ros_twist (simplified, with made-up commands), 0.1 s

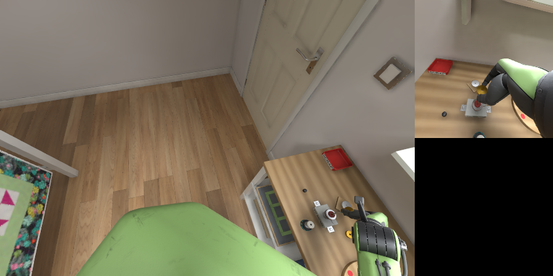R 426 -354 160, 34 17 -93, 46 -89 0, 12, tips 15 28 125, 15 66 125, 7 44 64, -10 42 57. Base. Camera 108 34 789, 44 26 -86, 51 -86 0

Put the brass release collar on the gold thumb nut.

twist: {linear: {x: -0.037, y: -0.106, z: -0.007}, angular: {x: -0.01, y: 0.04, z: -0.39}}
gripper: {position: 0.000}
thumb: {thumb_x: 0.000, thumb_y: 0.000, thumb_z: 0.000}
index: {index_x: 0.000, index_y: 0.000, index_z: 0.000}
middle: {middle_x: 0.000, middle_y: 0.000, middle_z: 0.000}
ring: {ring_x: 0.000, ring_y: 0.000, ring_z: 0.000}
cmd_vel: {linear: {x: 0.000, y: 0.000}, angular: {z: 0.00}}
